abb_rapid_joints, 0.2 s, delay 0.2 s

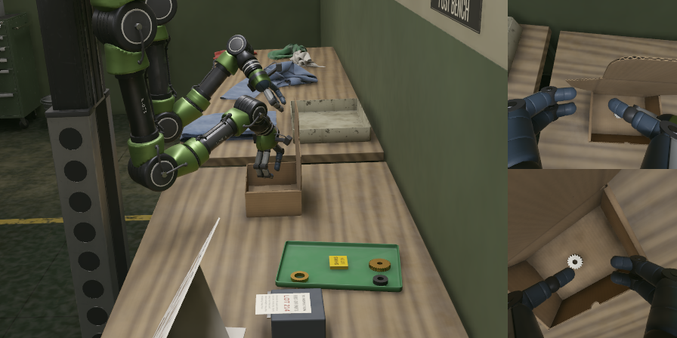R joints -40 0 112 10 -71 156, 418 75 106, 11 -3 -99, -47 -88 -2, 46, tips 0 -32 129, 12 31 131, -12 31 131. L joints 22 -7 141 52 -109 84, 457 251 264, 58 1 -81, -1 -100 -2, 40, tips 0 29 129, 12 -28 130, -12 -28 131. Torso joints 651. Base. Camera 424 -1780 819, -3 94 -35, 100 2 -5
T_ROB_R: MoveAbsJ [-40.5,-0.5,111.7,10.1,-70.6,156.5], vmax, fine, tool0;
T_ROB_R: g_MoveTo 45.6;
T_ROB_R: Set_thumb [0.0,-31.5,129.0];
T_ROB_R: Set_index [11.5,31.2,130.7];
T_ROB_R: Set_middle [-11.5,31.1,130.6];
T_ROB_L: MoveAbsJ [21.5,-6.7,141.1,52.5,-108.8,83.7], vmax, fine, tool0;
T_ROB_L: g_MoveTo 40.4;
T_ROB_L: Set_thumb [0.0,29.3,129.5];
T_ROB_L: Set_index [11.5,-28.3,130.3];
T_ROB_L: Set_middle [-11.5,-28.1,130.6];
Set_torso [651.3];
Set_base [0.0,0.0,0.0];

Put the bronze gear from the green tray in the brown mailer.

T_ROB_R: MoveAbsJ [-16.8,-10.4,122.0,28.5,-77.3,133.8], vmax, fine, tool0;
T_ROB_R: g_MoveTo 46.1;
T_ROB_R: Set_thumb [0.0,-32.0,129.2];
T_ROB_R: Set_index [11.5,31.3,130.6];
T_ROB_R: Set_middle [-11.5,32.0,130.6];
T_ROB_L: MoveAbsJ [21.5,-6.7,141.0,52.4,-108.8,83.7], vmax, fine, tool0;
T_ROB_L: g_MoveTo 40.7;
T_ROB_L: Set_thumb [0.0,30.0,130.1];
T_ROB_L: Set_index [11.5,-28.6,130.4];
T_ROB_L: Set_middle [-11.5,-28.0,130.7];
Set_base [0.1,0.0,0.0];
